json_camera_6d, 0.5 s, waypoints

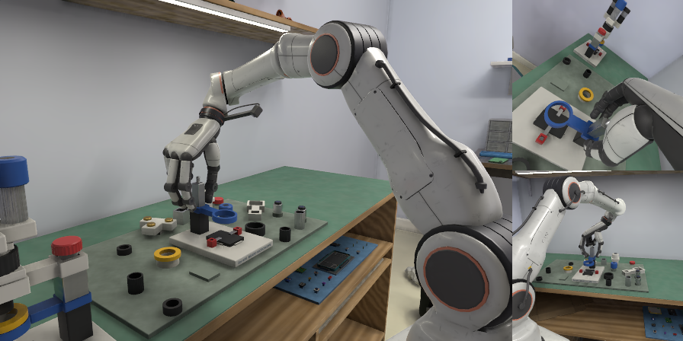R -138 68 866, 2 98 21, -61 18 -77, 43, tips 21 34 176, 34 99 178, 9 99 178, -14 57 93, -30 55 84. Base. Camera 359, 1 -98 -21
{"arm": {"position": [-0.138, 0.068, 0.866], "rotation": [0.795, 0.108, -0.597, -0.607, 0.181, -0.774], "gripper": 0.043, "thumb": [0.021, 0.034, 0.176], "index": [0.034, 0.099, 0.178], "middle": [0.009, 0.099, 0.178], "ring": [-0.014, 0.057, 0.093], "little": [-0.030, 0.055, 0.084]}, "base": [0.000, 0.000, 0.000]}

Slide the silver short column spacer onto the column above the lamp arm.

{"arm": {"position": [-0.142, 0.004, 0.861], "rotation": [0.737, 0.124, -0.664, -0.675, 0.168, -0.718], "gripper": 0.042, "thumb": [0.021, 0.035, 0.176], "index": [0.034, 0.098, 0.178], "middle": [0.009, 0.098, 0.178], "ring": [-0.014, 0.058, 0.093], "little": [-0.030, 0.055, 0.084]}, "base": [0.000, 0.000, 0.000]}
